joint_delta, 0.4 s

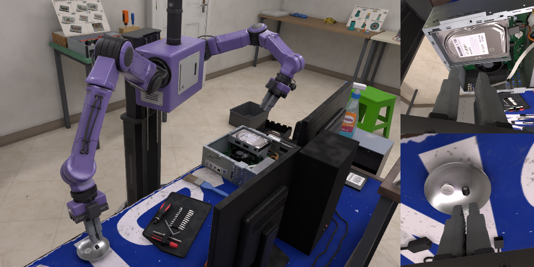R joints 164 50 -73 94 47 -34 -80, 206 -723 807, 28 -12 -95, 40 92 0, 8. L joints 113 32 67 90 110 92 67, 472 59 975, -31 -34 -89, 74 -68 0, 22. Torso joints 696. Base. Camera 706 -1216 1532, -33 81 -49, 91 42 7

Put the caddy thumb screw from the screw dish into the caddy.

R434542551462554507455501 L501500500500500501499500 B500500500
